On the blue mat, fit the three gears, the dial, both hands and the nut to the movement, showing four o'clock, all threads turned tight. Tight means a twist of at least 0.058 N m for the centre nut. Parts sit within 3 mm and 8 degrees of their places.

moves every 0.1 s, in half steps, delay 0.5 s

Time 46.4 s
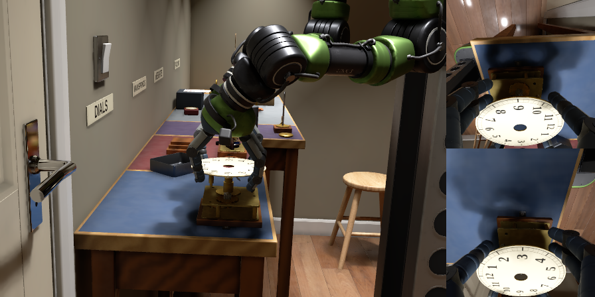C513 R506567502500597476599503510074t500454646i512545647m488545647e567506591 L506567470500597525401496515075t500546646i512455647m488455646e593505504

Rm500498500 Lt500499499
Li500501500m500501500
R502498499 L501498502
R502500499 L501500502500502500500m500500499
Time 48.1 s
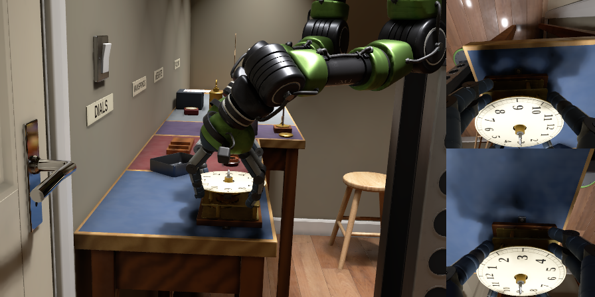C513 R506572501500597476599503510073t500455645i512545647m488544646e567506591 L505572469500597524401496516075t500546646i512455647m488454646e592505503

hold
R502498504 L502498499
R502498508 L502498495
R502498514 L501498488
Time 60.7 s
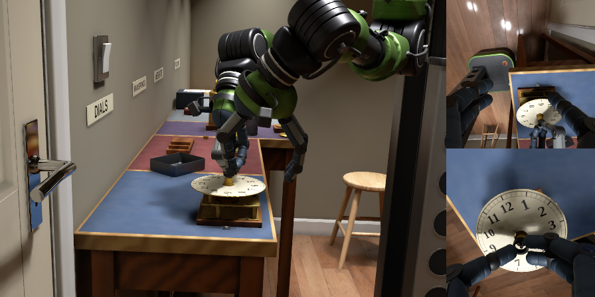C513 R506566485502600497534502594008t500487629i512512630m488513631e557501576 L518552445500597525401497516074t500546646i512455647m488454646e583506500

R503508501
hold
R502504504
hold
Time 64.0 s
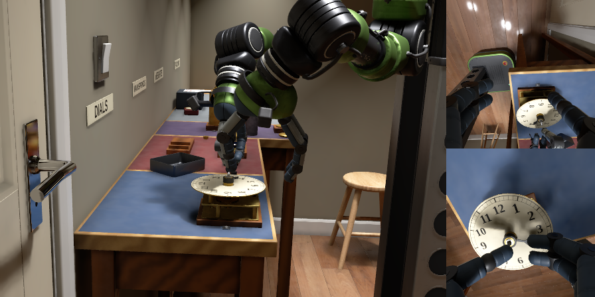C513 R507562495502600498517502599016t500483628i512516630m488516630e560504584 L518552445500597525401496516074t500546646i512455647m488454646e583506500

R510530650503426501500
R511536648503428501500
R511540634503432501500
R511546606503444501500
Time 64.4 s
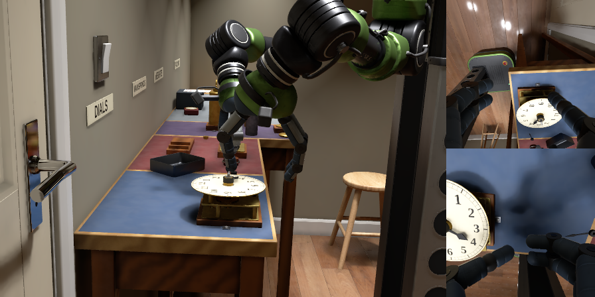C513 R509565526501600499467501594015t500483629i512516630m488515631e568506597 L518552445500597525401496516074t500546646i512455647m488454646e583506500

R508544572502460499500
R505532538502478499500
hold
R500504504
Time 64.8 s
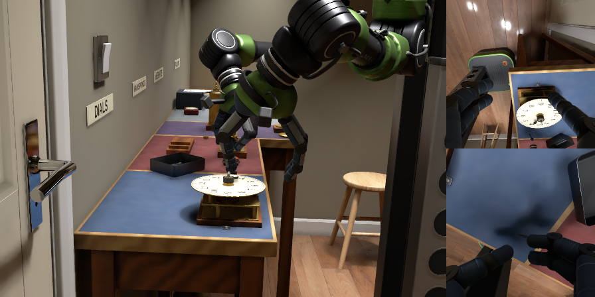C513 R510570548500600499434501575016t500483629i512516631m488516631e574507603 L518552445500597525401496516074t500546646i512455647m488454646e583506500

hold
hold
hold
R503502501
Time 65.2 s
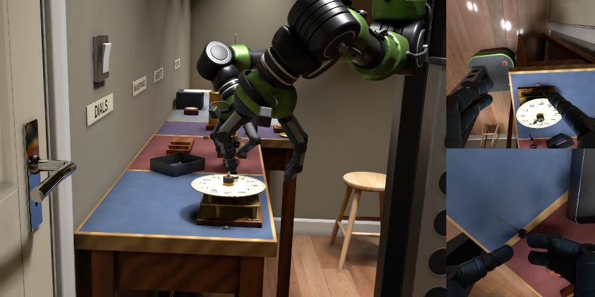C513 R511576557500600499421501562016t500483629i512516631m488516631e574507603 L518552445501597524401497516074t500546646i512455647m488454646e583506500

R503514501501500502500
R504528503
R504538503
R504542503
R501536502
R501528502t500504500i500496500m500496500
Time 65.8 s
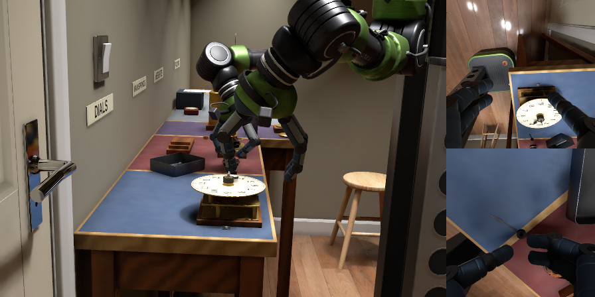C513 R511577557500600500421500562016t500483629i512516631m488516631e574507603 L518552445501597524401497516074t500546646i512455647m488454646e583506500

R501516502i500495500m500495500
R503508501t500505500i500495500m500495500
Rt500505500i500495500m500495500
Rt500505500i500495500m500495500
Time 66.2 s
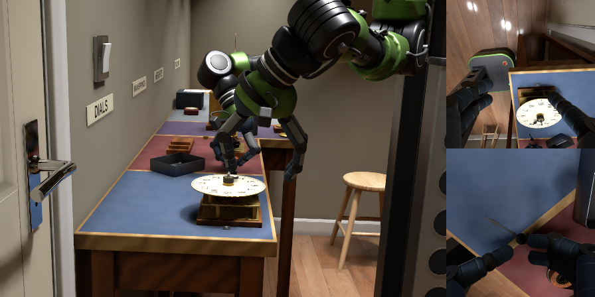C513 R511583557500600500421500562016t500483629i512516631m488516631e573507603 L518552445501597524401497516074t500546646i512455647m488454646e583506500

Rt500500501i500495500m500495500
Rt500501500i500499499m500497499
Rt500502499i500498498m500498498
Rt500504497i500497497m500497497
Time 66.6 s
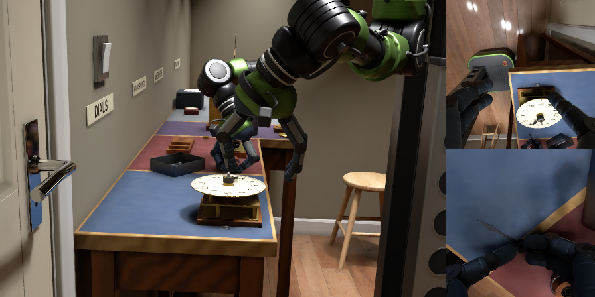C513 R511586557500600500421500562005t500488629i512511631m488511631e573507603 L518552445500597524401497516074t500546646i512455647m488454646e583506500

Rt500505497i500496497
Rm500496498
Rt500504498
R501500502
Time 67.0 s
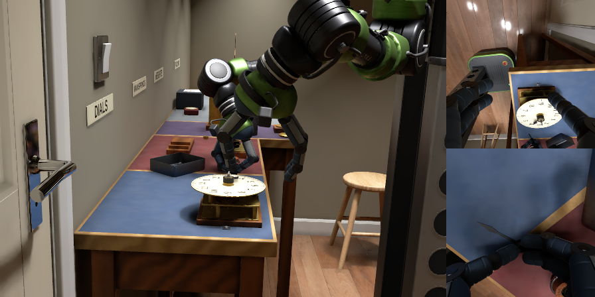C513 R511586557500600500421500562002t500490629i512510631m488509631e573507603 L518552445500597524401497516074t500546646i512455647m488454646e583506500

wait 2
R502480495499480507500
R501460488496460515500
R503448474493434528500
R504450463492418535500
R504456454492408539500
R501462451494404538500
R501470451498402534500
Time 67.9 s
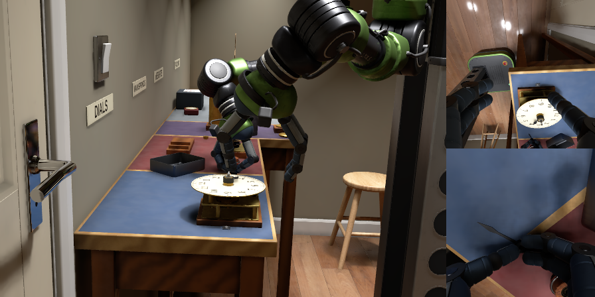C513 R511585557498600500418498557002t500490629i512509631m488509631e573507603 L518552445501597524401497516074t500546646i512455647m488454646e583506500

R501474451504400531500
R499476452508400530500
R499478452511400528500
R497480453514400524500
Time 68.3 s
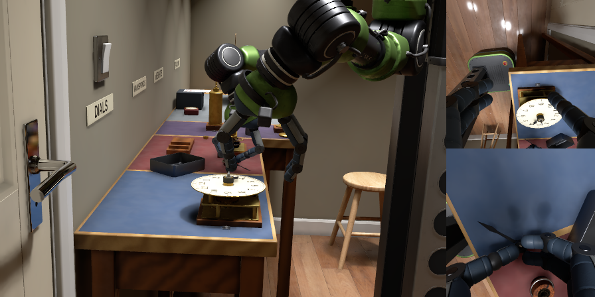C513 R510576550479597489403480512002t500490629i512509631m488508631e577507605 L519552445500597524401497516074t500546646i512455647m488454646e583506500

R499480452517398523500
R499482452522398518500
R498482450526398517500
R497482446528400513500
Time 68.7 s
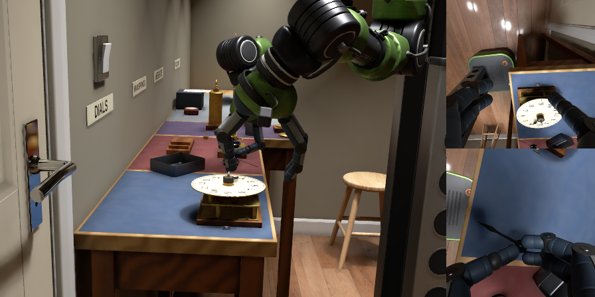C513 R510571540471592474423462449002t500490629i512509631m488508631e575507604 L518552445501597524401497516074t500546646i512455647m488454646e583506500

R496482444532402511500
R497480442536402505500
R497480437538402502500
R497480433542404495500
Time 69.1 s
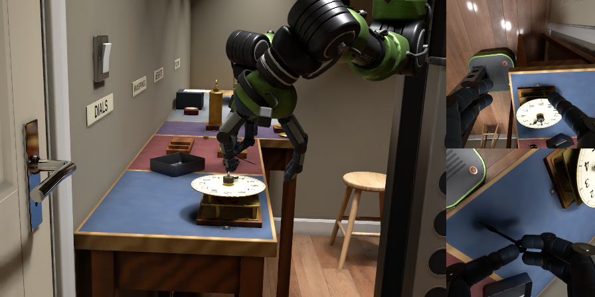C513 R509568532476592469466463414002t500490629i512509631m488508631e571507599 L518552445501597524401497516074t500546646i512455647m488454646e583506500

R497482428541404494500
R497482428532402493500
R498484430522400496500
R498484435510398497500
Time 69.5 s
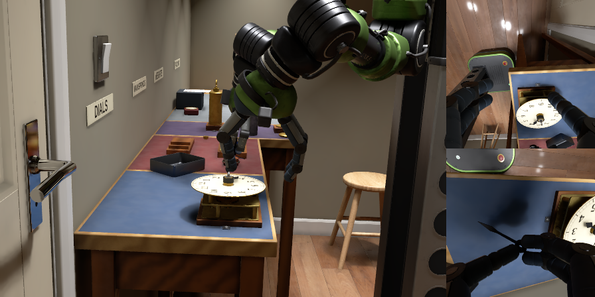C513 R508565520489597480532484407002t500490629i512509631m488508631e565505589 L518552445501597524401497516074t500546646i512455647m488454646e583506500

R499486438504396500500
R498488441500394500500
R499492438498394501500
R498494439497394499500
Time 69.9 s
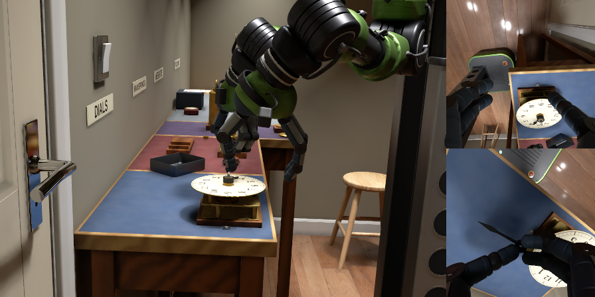C513 R507562508500600498579499439002t500490629i512509631m488508631e561501576 L518552445501597525401497516074t500546646i512455647m488454646e583506500

R498500439497398499500
R497510448498408501500
R499520461496426502500
R501518479496454500500
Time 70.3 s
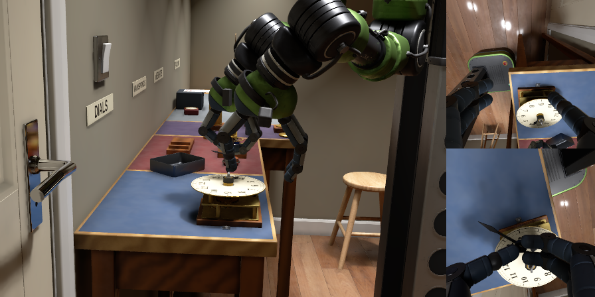C513 R507560496501600501600499499002t500490629i512509631m488508631e561501574 L519552445500597524401497516074t500546646i512455647m488454646e583506500

R501510493497478499500
hold
hold
hold
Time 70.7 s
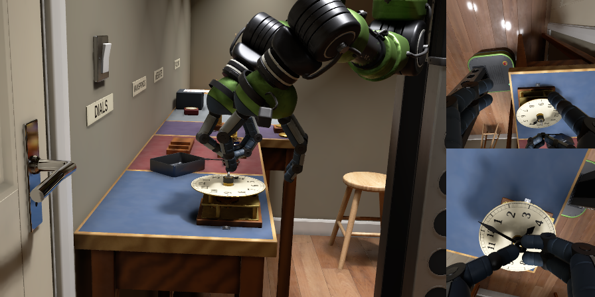C513 R506561487500600502587499549002t500490629i512509631m488508631e559500573 L518552445501597525401497516074t500546646i512455647m488454646e583506500

hold
hold
R502498504
R503498505
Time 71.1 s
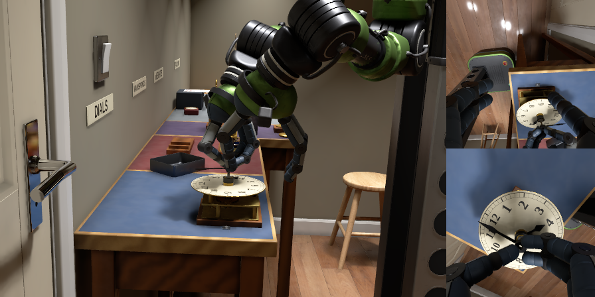C513 R506563485500600500579500561002t500490629i512509631m488508631e559500573 L518552445500597525401497516074t500546646i512455647m488454646e583506500

hold
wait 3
R504498500496502506500
R504498500494506512500
R506502499
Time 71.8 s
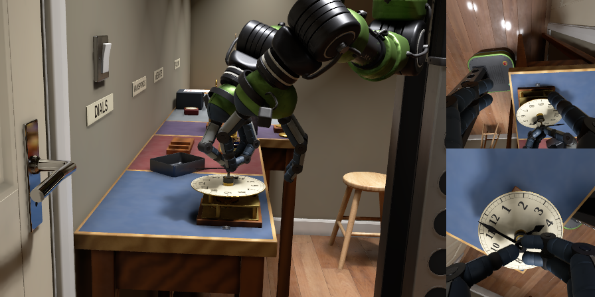C513 R506563486500600500579500561002t500490629i512509631m488508631e559500573 L518552445500597525401497516074t500546646i512455647m488454646e583506500

R503506501t500505497i500497499
R504510503
R501510502
R501512502
R501510502
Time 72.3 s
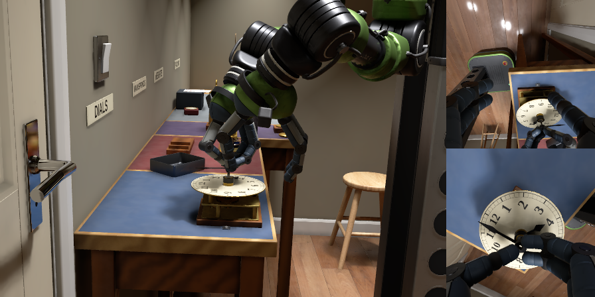C513 R506563485496600498581505559002t500490629i512509631m488508631e561501575 L518552445501597525401497516074t500546646i512455647m488454646e583506500

R502508504498496501500
R504508503498492501500
R504508503500490500500
R503506501500492500500
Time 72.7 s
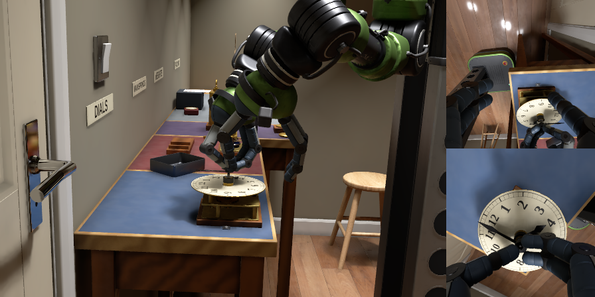C513 R506565485495600498581505559002t500490629i512509631m488509631e561501574 L518552445501597525401497516074t500546646i512455647m488454646e583506500

R503504501500494500500
hold
hold
hold
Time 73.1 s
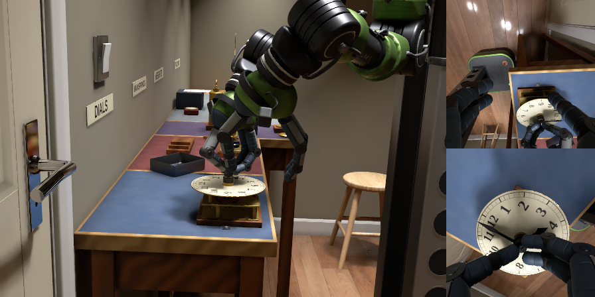C513 R506567485495600498578505562002t500490629i512509631m488509631e561501575 L518552445501597525401497516074t500546646i512455647m488454646e583506500

R503498501
hold
hold
hold
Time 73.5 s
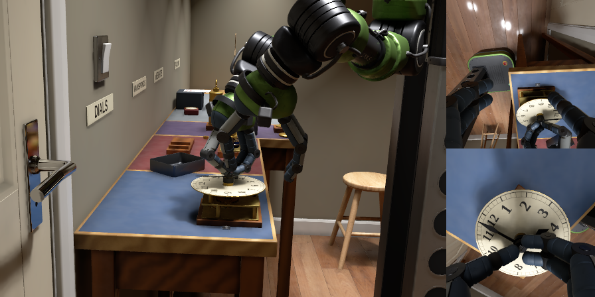C513 R506567485495600497577505564002t500490629i512510631m488509631e561501575 L518552445500597525401497516074t500546646i512455647m488454646e583506500

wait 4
Rt500503498i500497499m500498498
R503500501t500501500i500499500m500499500
Rt500499500i500501500m500501500
Rt500497500i500503500m500503500
Rt500496500i500504500m500504500
Rt500495500i500505500m500506500
R502500504t500495501m500505500
Rt500497501
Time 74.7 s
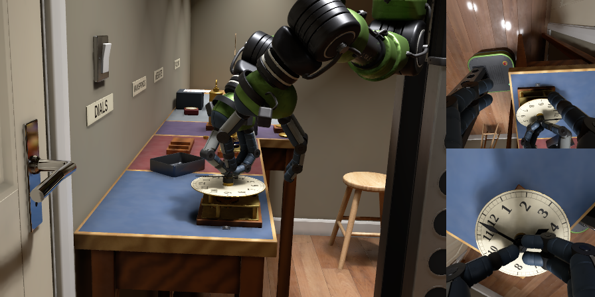C513 R506567485495600497577505564002t500490629i512510631m488509631e561501575 L518552445501597525401497516074t500546646i512455647m488454646e583506500

R502494508500502500500
R499478525500508500500
R495464551500516500500i500500499
R493466596500528500500
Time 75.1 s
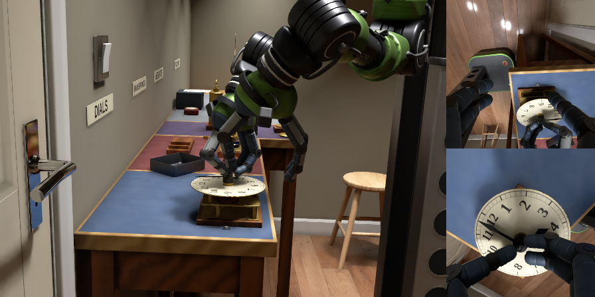C513 R507567485495600497577505564011t500485629i512514631m488513631e561501575 L519552445500597525401497516074t500546646i512455647m488454646e583506500

R489478636502538499500
R488492661502544499500
R486498666502546499500
R485502669502546499500
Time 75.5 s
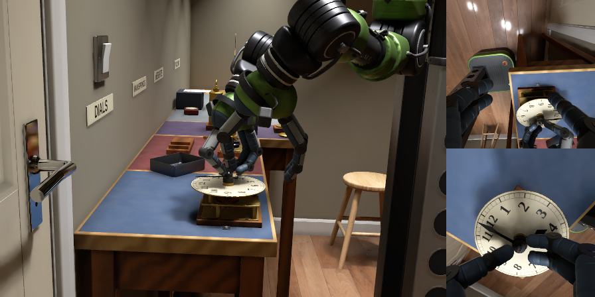C513 R506564489495600497579505560015t500483630i512515631m488516631e562502578 L518552445501597525401497516074t500546646i512455647m488454646e583506500

R485504669502548499500
R485506669502548499500
R485508669502548499500
R485508669502548499500
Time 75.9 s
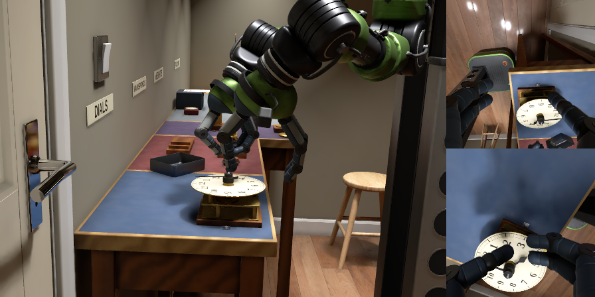C513 R504562510496600499590505543015t500483630i512515630m488516631e569506595 L518552445500597525401496516074t500546646i512455647m488454646e583506500

R485510669502548499500
R487510668500548500500
R487510668500546500500
R485512669502546499500
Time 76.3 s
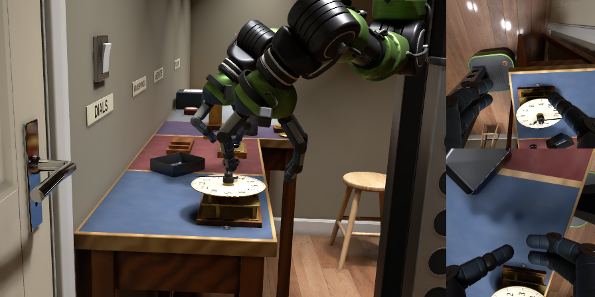C513 R501563543497600500599503512015t500483630i512515630m488516631e579507609 L518552445500597525401497516074t500546646i512455647m488454646e583506500

R484514667502548499500
R484514667502548499500
R484514667500548500500
R483516670502548499500
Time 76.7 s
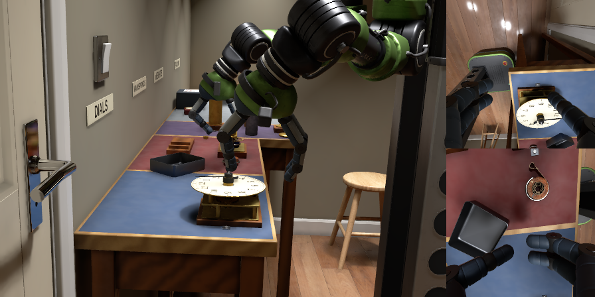C513 R498564573498600500598502483015t500483630i512515630m488516631e591505613 L518552445500597525401496516074t500546646i512455647m488454646e583506500

R483518670502548499500
R483520670502546499500
R483522668502546499500
R484524665502546499500
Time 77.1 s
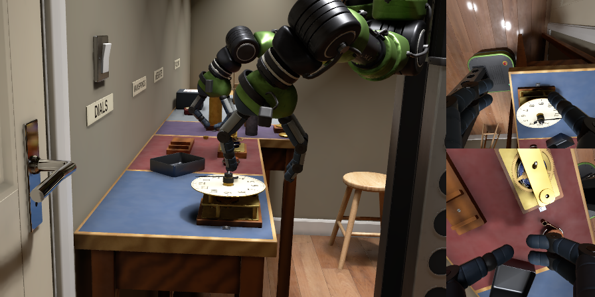C513 R495566598499600500591501459015t500483630i512515630m488516631e597504607 L519552445500597525401496516074t500546646i512455647m488454646e583506500

R486526655502544499500
R490532627502536499500
R491532593502526499500
R495524551503516501500
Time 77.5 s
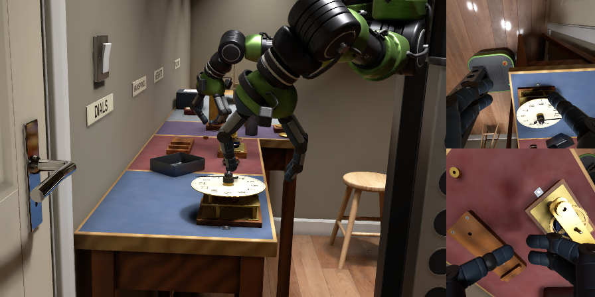C513 R492569627500600499576500435015t500483630i512515630m488516631e589506600 L519552445500597525401496516074t500546646i512455647m488454646e583506500

hold
hold
R502500499500500500500
R502500499
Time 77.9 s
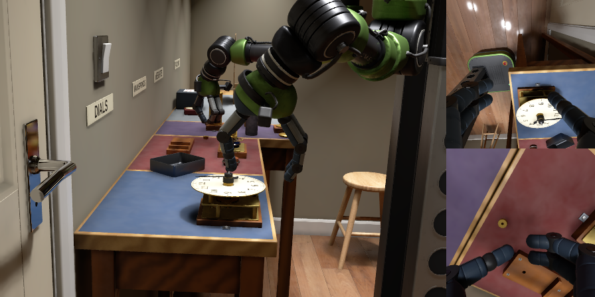C513 R490575654500600499556499417015t500483630i512515630m488516631e577507603 L518552445501597524401497516074t500546646i512455647m488454646e583506500

hold
R501502502
R501514502
R503528501
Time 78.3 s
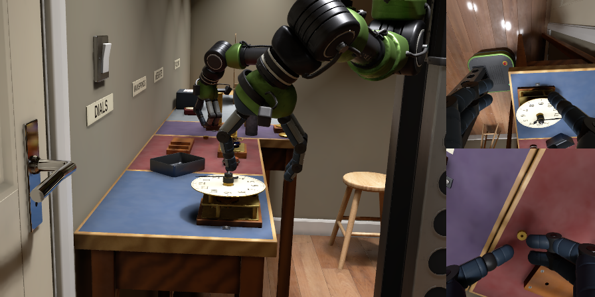C513 R490577657500600500553500415015t500483630i512515630m488516631e575507603 L519552445500597524401497516074t500546646i512455647m488454646e583506500

R503538501
R503542501
R503536501
R502526499t500505500i500495500m500494499
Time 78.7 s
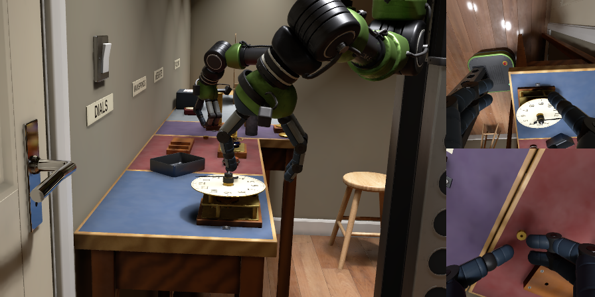C513 R489578657500600500553500415015t500483630i512515630m488516631e575507604 L518552445501597524401497516074t500546646i512455647m488454646e583506500

R502514499
Rt500505500i500495500
Rt500501500i500495500m500498500
R503500501t500502498i500499499
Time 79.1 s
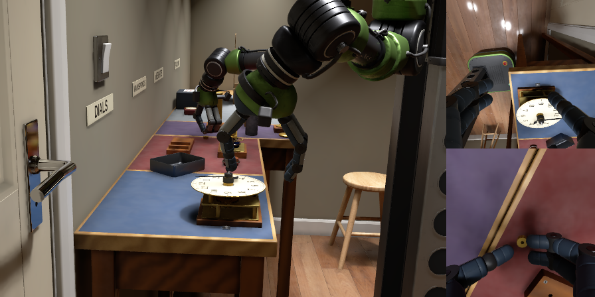C513 R489584657500600500553500415015t500483630i512515630m488516631e573507604 L518552445500597524401497516074t500546646i512455647m488454646e583506500

Rm500499499
hold
Rt500502499
hold
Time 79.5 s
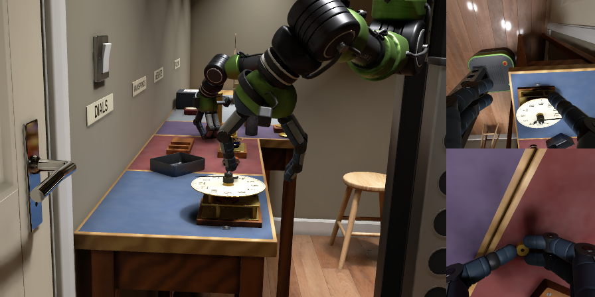C513 R489587657500600500553500415007t500487630i512511631m488511631e573507604 L518552445500597524401497516074t500546646i512455647m488454646e583506500

hold
hold
hold
R502500499
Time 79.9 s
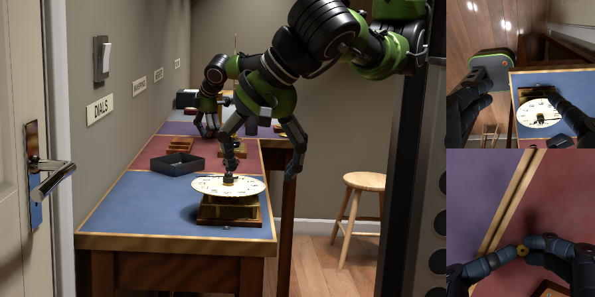C513 R490587657500600500553500415007t500487629i512511630m488511630e573507604 L518552445501597524401497516074t500546646i512455647m488454646e583506500

hold
hold
R502478490500494500500
R503454474500488500500
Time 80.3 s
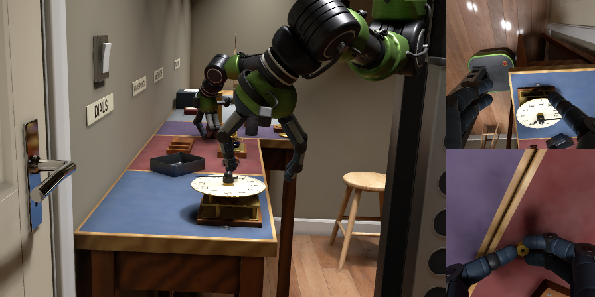C513 R490587657500600500553500415007t500487629i512512630m488511630e573507604 L518552445501597524401497516074t500546646i512455647m488454646e583506500

R506438437500476500500
R512438399500468500500
R515444369500460500500
R518452352500456500500
R517460346500454500500
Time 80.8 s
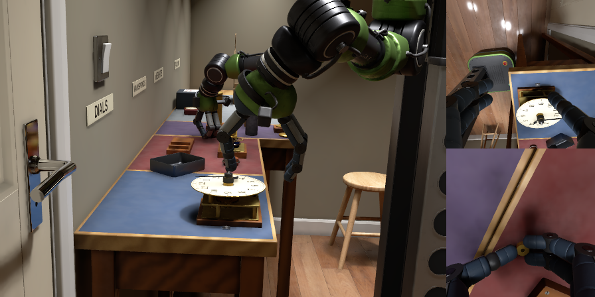C513 R489582654500600500557500418007t500488629i512512630m488511630e574507604 L518552445501597524401497516074t500546646i512455647m488454646e583506500

R518466343497454499500
R517472341497454499500
R517474341497454499500
R516476339497454499500
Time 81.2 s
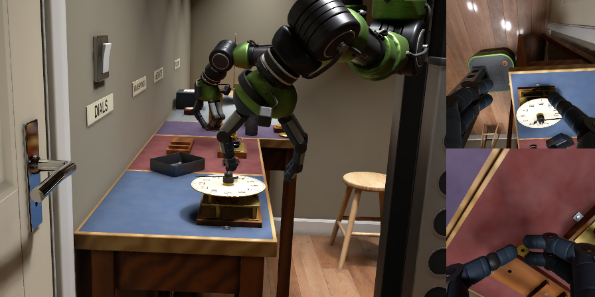C513 R492573632500600501575500434007t500488629i512512630m488511630e587506600 L519552445501597524401497516074t500546646i512455647m488454646e583506500

R517478341497454499500
R516480339497454499500
R516482339497454499500
R516482337497454499500
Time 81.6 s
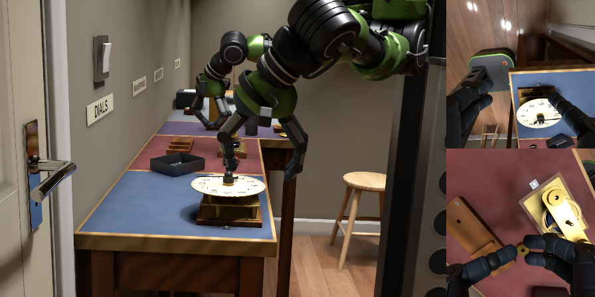C513 R495567604500600501590500457007t500488629i512512630m488511630e595504605 L518552445501597524401497516074t500546646i512455647m488454646e583506500

R516484337497454499500
R516486337497454499500t500501500m500498499
R516488337497454499500
R516488337497454499500
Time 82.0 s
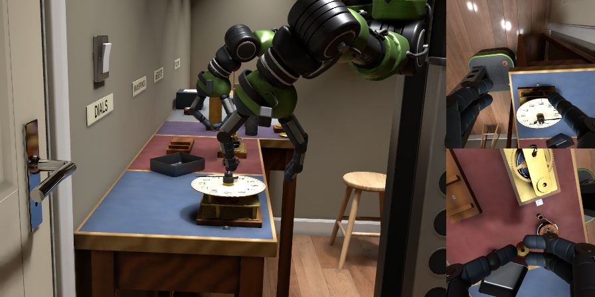C513 R497564579500600501598500480007t500488629i512512630m488511630e592505612 L519552445501597524401497516074t500546646i512455647m488454646e583506500

R517488337497454499500
R517490337497454499500
R517492337497454499500
R516494337498454501500
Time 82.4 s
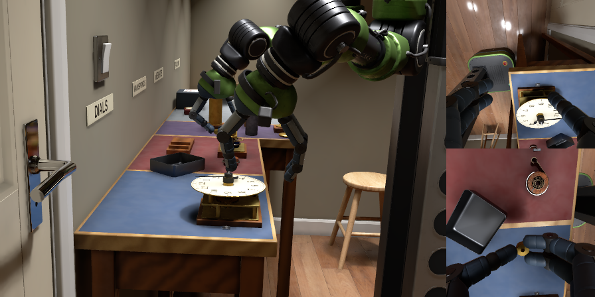C513 R500562548500600501599499511007t500487629i512512630m488511630e581506610 L518552445501597524401497516074t500546646i512455647m488454646e583506500

R516496339498454501500
R516498344497456499500
R515504355497458499500
R512514386497468499500
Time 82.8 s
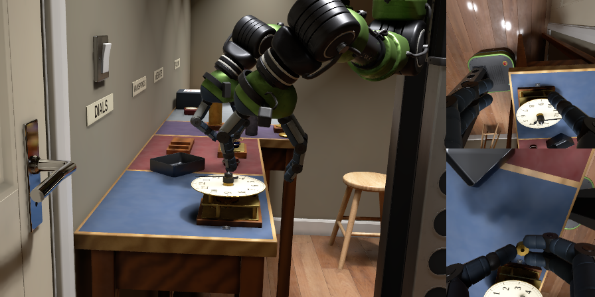C513 R503560519500600501592499538007t500487629i512512630m488511630e570506598 L518552445501597524401497516074t500546646i512455647m488454646e583506500

R508522423498478501500
R506518462497488499500
hold
hold
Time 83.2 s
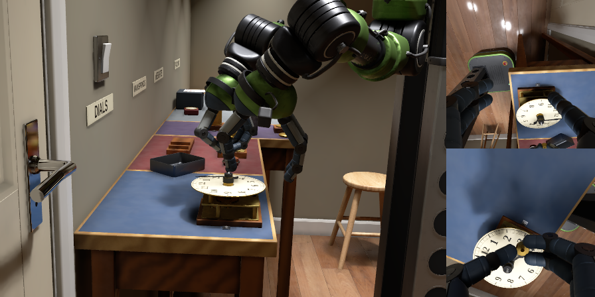C513 R505561492500600502579499561007t500487629i512512630m488511630e562503580 L518552445501597524401497516074t500546646i512455647m488454646e583506500

hold
hold
hold
hold
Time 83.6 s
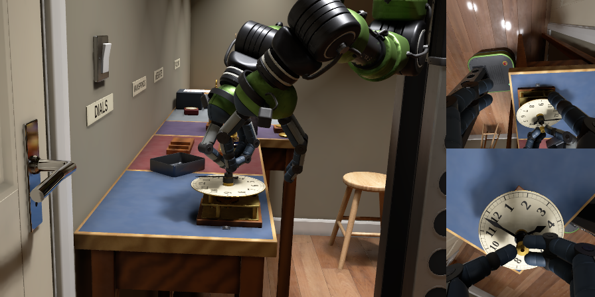C513 R506563485501600501574499567007t500487629i512512630m488511630e559500573 L518552445501597525401497516074t500546646i512455647m488454646e583506500

R501498502501500502500
R499498503
R499502503
R501504502
